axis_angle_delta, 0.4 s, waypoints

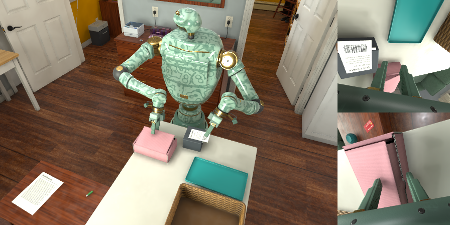R 489 -54 98, 34 -1 -94, -94 -1 -34, 50. L 467 251 172, 42 -32 -85, 90 3 43, 26. Base. Camera 1352 415 1088, -69 -30 -66, -40 92 -1

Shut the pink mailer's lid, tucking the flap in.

right position: -0.5 0.1 -0.4; rotation: -0.02 1.00 -0.01 17.0; gripper: 5.0
left position: -2.0 1.9 -0.4; rotation: -0.06 -0.37 -0.93 26.1
base: 0.0 0.0 0.0
